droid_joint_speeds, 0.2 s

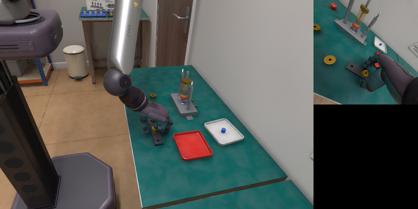R joints 5 78 -36 111 -41 -59 38, 436 -198 15, 0 0 -100, 100 -1 0, 40, tips 15 19 124, 23 74 125, 7 74 125, -9 40 63, -22 39 56. Torso joints 820. Base. Camera 306 -677 485, 21 78 -59, 97 -23 5

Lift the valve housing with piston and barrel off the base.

[-0.01, -0.03, -0.01, 0.03, -0.02, 0.00, 0.01, 0.50, -0.001, -0.028, 0.000, 0.000, 0.031, 0.000, 0.000, 0.029, 0.000, 0.000, 0.000, 0.000, -0.002, 0.000, 0.005, 0.000, 0.000, 0.000, 0.00]
